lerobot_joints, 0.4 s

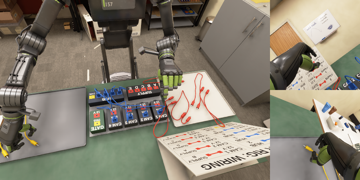R joints 34 41 -24 69 22 -65 44, 577 -474 37, -1 1 -100, 80 -60 -1, 14, tips 17 27 106, 17 67 108, 6 44 75, -10 40 66, -21 39 59. L joints 18 18 -26 116 -7 -45 29, 569 98 229, 71 -15 -68, -66 17 -73, 12, tips 15 -27 124, 15 -66 125, 6 -43 74, -10 -41 66, -21 -39 59. Torso joints 432. Base. Camera 792 -80 625, -54 16 -82, 21 98 5
{"right_j1.pos": 33.7, "right_j2.pos": 41.1, "right_j3.pos": -23.6, "right_j4.pos": 68.6, "right_j5.pos": 21.9, "right_j6.pos": -64.7, "right_j7.pos": 44.5, "right_grip.pos": 14, "right_thumb_x.pos": 17.1, "right_thumb_y.pos": 26.7, "right_thumb_z.pos": 106.1, "right_index_x.pos": 17.3, "right_index_y.pos": 67.1, "right_index_z.pos": 108.3, "right_middle_x.pos": 6.1, "right_middle_y.pos": 43.5, "right_middle_z.pos": 74.5, "right_ring_x.pos": -9.7, "right_ring_y.pos": 40.1, "right_ring_z.pos": 66.3, "right_little_x.pos": -20.9, "right_little_y.pos": 39.4, "right_little_z.pos": 59.2, "left_j1.pos": 18.1, "left_j2.pos": 18.2, "left_j3.pos": -26.1, "left_j4.pos": 116.1, "left_j5.pos": -7.3, "left_j6.pos": -44.5, "left_j7.pos": 28.9, "left_grip.pos": 13, "left_thumb_x.pos": 15.0, "left_thumb_y.pos": -27.3, "left_thumb_z.pos": 124.5, "left_index_x.pos": 15.2, "left_index_y.pos": -66.1, "left_index_z.pos": 125.2, "left_middle_x.pos": 6.4, "left_middle_y.pos": -43.4, "left_middle_z.pos": 74.3, "left_ring_x.pos": -9.9, "left_ring_y.pos": -40.6, "left_ring_z.pos": 65.6, "left_little_x.pos": -21.5, "left_little_y.pos": -39.5, "left_little_z.pos": 59.2, "t1.pos": 431.9, "forward.pos": 0.0, "left.pos": 0.0, "turn_left.pos": 0.0}

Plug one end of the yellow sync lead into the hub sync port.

{"right_j1.pos": 33.9, "right_j2.pos": 37.6, "right_j3.pos": -24.8, "right_j4.pos": 62.5, "right_j5.pos": 18.5, "right_j6.pos": -59.4, "right_j7.pos": 45.8, "right_grip.pos": 14, "right_thumb_x.pos": 17.2, "right_thumb_y.pos": 26.7, "right_thumb_z.pos": 106.0, "right_index_x.pos": 17.3, "right_index_y.pos": 66.8, "right_index_z.pos": 108.3, "right_middle_x.pos": 6.1, "right_middle_y.pos": 43.6, "right_middle_z.pos": 74.7, "right_ring_x.pos": -9.7, "right_ring_y.pos": 40.1, "right_ring_z.pos": 66.5, "right_little_x.pos": -21.5, "right_little_y.pos": 39.7, "right_little_z.pos": 58.9, "left_j1.pos": 18.1, "left_j2.pos": 18.2, "left_j3.pos": -26.1, "left_j4.pos": 116.1, "left_j5.pos": -7.3, "left_j6.pos": -44.5, "left_j7.pos": 28.9, "left_grip.pos": 13, "left_thumb_x.pos": 15.1, "left_thumb_y.pos": -27.3, "left_thumb_z.pos": 124.5, "left_index_x.pos": 15.5, "left_index_y.pos": -66.2, "left_index_z.pos": 125.2, "left_middle_x.pos": 6.4, "left_middle_y.pos": -43.2, "left_middle_z.pos": 74.7, "left_ring_x.pos": -9.9, "left_ring_y.pos": -40.6, "left_ring_z.pos": 65.1, "left_little_x.pos": -20.9, "left_little_y.pos": -38.9, "left_little_z.pos": 58.3, "t1.pos": 431.9, "forward.pos": 0.0, "left.pos": 0.1, "turn_left.pos": 0.0}
